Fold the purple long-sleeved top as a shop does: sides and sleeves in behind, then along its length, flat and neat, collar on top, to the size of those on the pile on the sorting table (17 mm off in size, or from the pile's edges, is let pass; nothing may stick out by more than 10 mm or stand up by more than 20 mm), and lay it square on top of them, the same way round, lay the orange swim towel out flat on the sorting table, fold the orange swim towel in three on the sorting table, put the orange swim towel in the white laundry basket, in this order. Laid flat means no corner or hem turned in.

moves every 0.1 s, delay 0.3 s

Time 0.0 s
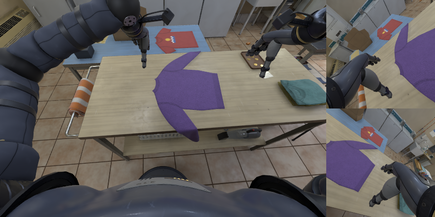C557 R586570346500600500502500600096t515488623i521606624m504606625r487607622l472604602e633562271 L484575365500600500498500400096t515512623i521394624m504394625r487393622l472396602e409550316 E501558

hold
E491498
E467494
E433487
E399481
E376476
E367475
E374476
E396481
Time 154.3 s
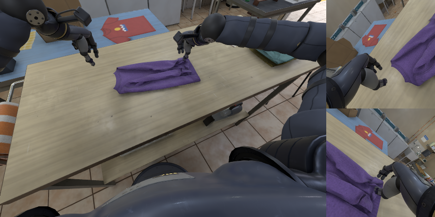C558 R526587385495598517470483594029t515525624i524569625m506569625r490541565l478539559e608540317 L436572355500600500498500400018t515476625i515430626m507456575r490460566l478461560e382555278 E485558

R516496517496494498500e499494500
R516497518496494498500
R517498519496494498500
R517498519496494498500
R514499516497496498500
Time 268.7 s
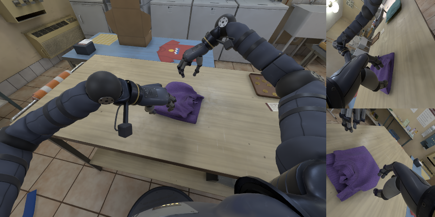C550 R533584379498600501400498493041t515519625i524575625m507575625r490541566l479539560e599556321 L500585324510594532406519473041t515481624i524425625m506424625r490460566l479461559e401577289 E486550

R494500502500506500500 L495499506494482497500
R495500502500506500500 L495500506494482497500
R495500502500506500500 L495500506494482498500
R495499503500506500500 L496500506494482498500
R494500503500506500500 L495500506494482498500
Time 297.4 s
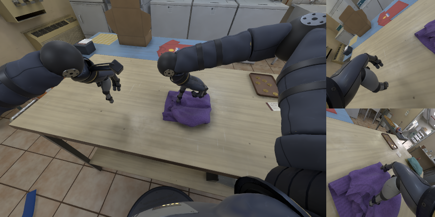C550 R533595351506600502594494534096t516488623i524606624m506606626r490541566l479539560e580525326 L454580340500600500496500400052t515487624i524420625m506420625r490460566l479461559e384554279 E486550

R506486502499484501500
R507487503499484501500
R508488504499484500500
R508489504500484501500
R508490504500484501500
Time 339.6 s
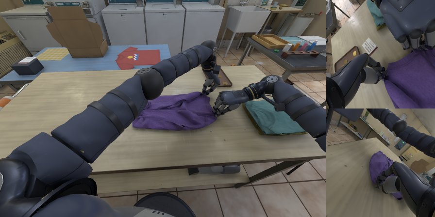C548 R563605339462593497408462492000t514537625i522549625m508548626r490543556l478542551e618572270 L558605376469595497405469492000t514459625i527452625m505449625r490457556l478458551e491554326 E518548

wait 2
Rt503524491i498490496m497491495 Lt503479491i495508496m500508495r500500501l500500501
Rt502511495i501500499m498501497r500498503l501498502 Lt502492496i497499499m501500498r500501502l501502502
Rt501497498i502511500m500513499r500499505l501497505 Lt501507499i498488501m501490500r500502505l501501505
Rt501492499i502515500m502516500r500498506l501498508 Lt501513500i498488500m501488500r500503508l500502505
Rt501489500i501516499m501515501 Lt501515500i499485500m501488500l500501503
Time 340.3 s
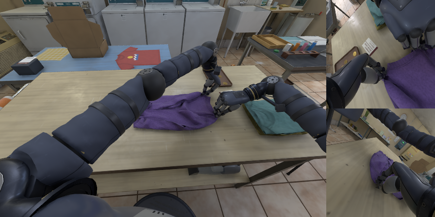C548 R564606340462593497408462492000t514537625i522549625m507548626r490543556l478542551e618572270 L558606377469595498405469492000t514459625i527452625m505449625r490457556l478458551e492554326 E518548

Rt500493501i500510500m500507501r500500502l500500503 Lt500508500i499491500m500494500r500501505l500500502
Ri500503500m500502500r500500502l500500501 Lt500502500i499496500l500500502
Rm500499500r500500502l500500501
Ri500499500r500500502
Rt500498500r500500502 Lm500501500l501500501
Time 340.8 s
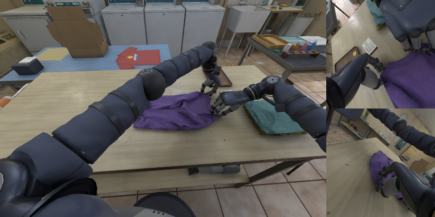C548 R564606340462593497408462492020t515530624i524565625m506566625r490541563l479539559e618572270 L558606377469595498405469492021t515472624i524435625m507435625r490460565l478460556e492554326 E518548

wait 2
R502499500t500497501 L503498501l500501501
R505497500 L506496501
R508495500 L507495499
R509494500t500501500
R506495501 L501498500e513496490
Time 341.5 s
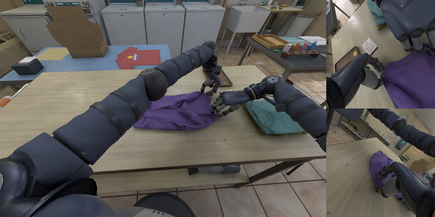C548 R564605339463593497408462492021t515528624i524565625m506565625r490541566l479539560e619572270 L559606377469595497405469492021t515471624i523435625m506435625r490460566l479461559e494554325 E518548

R502497501e502495501
hold
hold
hold
hold
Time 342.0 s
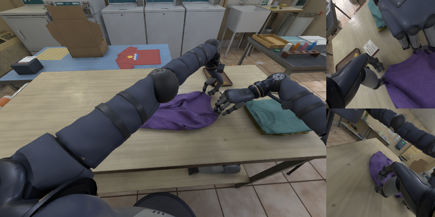C548 R567603340463593497408462492021t515528625i524565625m506565625r490541566l479539560e619570270 L561604377469595497405469492021t515471624i523435625m506435625r490460566l478461559e501550320 E518548

R501492499500500498500 L499492500500500498500
R503484499500500496500 L498484498500500496500e461500526
R504479500500501494500e502491500 L494480498500500494500e458496525
R503477499500503492500e505483499 L491476495501498491500e453494524
R503477498500506491500 L489472493501495490500
R502480498499510492500 L485475491501491492500
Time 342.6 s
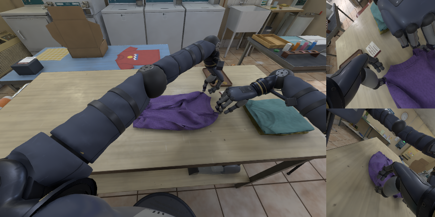C548 R568600340465594497407465492021t515528625i524565625m506565625r490541566l479539560e620567270 L560601377472596498404472492021t515471624i523435625m506435625r490460566l478461559e492551325 E518548

R500487497498514494500 L481481490501486494500
R500491496498516495500 L478485488501484495500
R500493496499516495500 L475487486501484496500
R500494495499516495500 L473488485501484497500
R500495495498516495500 L471490484501484496500e458491501
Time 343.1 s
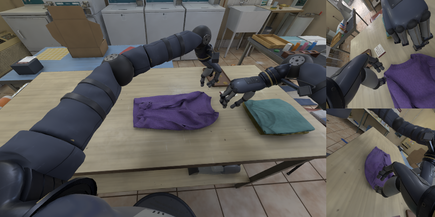C548 R570589339479598500403479510021t515528625i524565625m506565625r490541566l479539560e624559266 L553588372487599498404487475021t515471624i523435625m506435625r490460566l478461559e468548336 E518548

R499496495498516495500 L470491484501484496500
R499496495499515495500 L469493484501484497500
R499497495499515495500 L470495483501484497500
R499496495499516495500 L471496483501483497500
R499496496498516495500e504487492 L472498484501483497500
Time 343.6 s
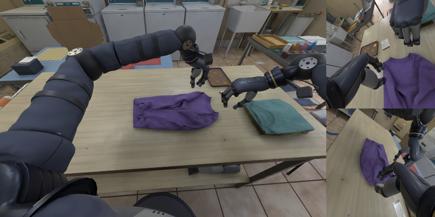C548 R570587336489599501408489538021t515528625i524565625m506565625r490541566l479539560e629555259 L538583365495600498415495448021t515471624i523435625m506435625r490460566l478461559e444545337 E518548

R499496496498516495500e502485495 L474499484501484498500
R499497497499516496500 L475500484500484499500e482495494
R500497497500517498500 L476500484500483500500e486494495
R500496497500517500500 L476499484500483501500e487493495
R500496497500517500500 L476500483499483501500e488494495
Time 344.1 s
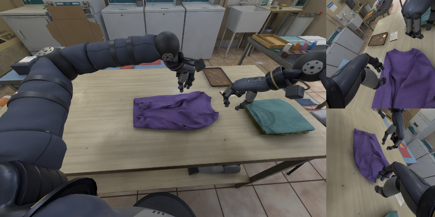C548 R570585334498600500421498561021t515528625i524565625m506565625r490541566l479539560e632549254 L525581357500600500432500427021t515471624i523435625m506435625r490460566l478461559e427543334 E518548

R499497498499516500500 L476500483499483501500
R499496498500516500500 L476500483499484501500
R499497498500517500500 L477500483500484500500e492494496
R499497497500517500500 L477500483500483500500e493489495
R499497498500517500500 L477500482500483501500
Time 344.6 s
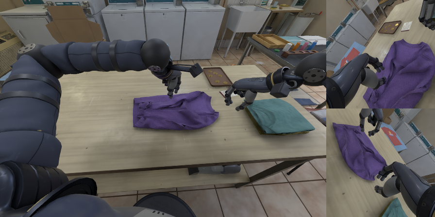C548 R570583333499600500443499582021t515528625i524565625m506565625r490541566l479539560e633545251 L512581348500600500458500409021t515471624i523435625m506435625r490460566l478461559e420540331 E518548

R499497498500517500500 L477500482499483501500
R499497499500517500500 L477500482499483501500
R498498499500516500500 L478500483499484501500
R498499499500513500500 L483500486500488500500e498492497
R499499499500509499500 L488500490500491500500e499490497
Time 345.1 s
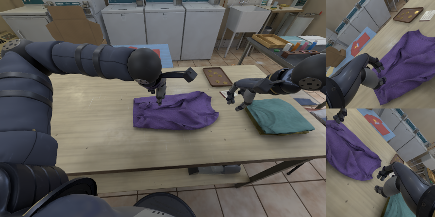C548 R569581332499600501474499597021t515528625i524565625m506565625r490541566l479539560e632542250 L498581338501600500491500400021t515471624i523435625m506435625r490460566l478461559e416536329 E518548

L494500494
R500500500500501500500
hold
hold
R493501501499503500500t500499500i500502500m500502500 L498500499500501501500
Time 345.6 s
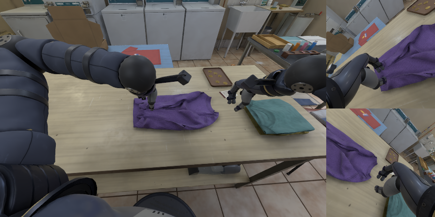C548 R569581331500600501491499600021t515528625i524565625m506565625r490541566l479539560e631540253 L491581332501600500508500400021t515471624i523435625m506435625r490460566l478461559e415533328 E518548

R484501503499505500500 L495501497500503500500
R476502507500507500500 L492502495500505500500
R472504508500509500500 L490502494500507500500
R471507508500510500500e480493530 L491502494500508500500
R473508508500510500500 L492502495499507500500
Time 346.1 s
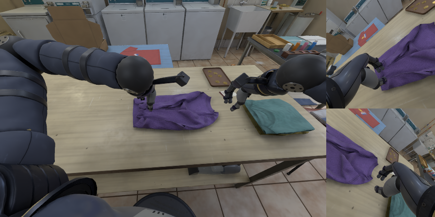C548 R566581332500600500495500600023t515528625i524566625m506566625r490541566l479539560e629540256 L490581332500600500506500400021t515471624i523435625m506435625r490460566l478461559e413534327 E518548

R475509508500510500500 L494501497499506500500
R478510508500510500500 L496501498500505500500
R486507505500506500500 L498501499500503500500
hold
hold
